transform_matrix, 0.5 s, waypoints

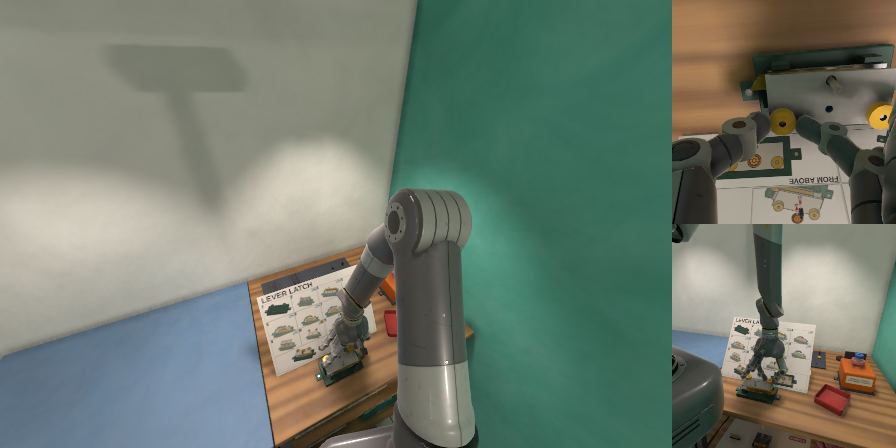R 444 27 79, 1 0 -100, -14 99 0, 21, tips 0 -24 175, 30 103 173, 0 21 177, -30 99 176. Base. Camera 28 144 906, 82 -13 -56, -15 -99 0
matrix: -0.990 -0.144 0.005 0.444 -0.144 0.990 0.000 0.027 -0.005 -0.001 -1.000 0.079; gripper: 0.021; thumb: 0.000 -0.024 0.175; index: 0.030 0.103 0.173; middle: 0.000 0.021 0.177; ring: -0.030 0.099 0.176
base: 0.000 0.000 0.000

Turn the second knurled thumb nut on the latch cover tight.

matrix: -0.544 -0.839 0.003 0.443 -0.839 0.544 -0.005 0.027 0.002 -0.005 -1.000 0.078; gripper: 0.027; thumb: 0.000 -0.026 0.175; index: 0.030 0.115 0.165; middle: 0.000 0.024 0.177; ring: -0.030 0.119 0.162
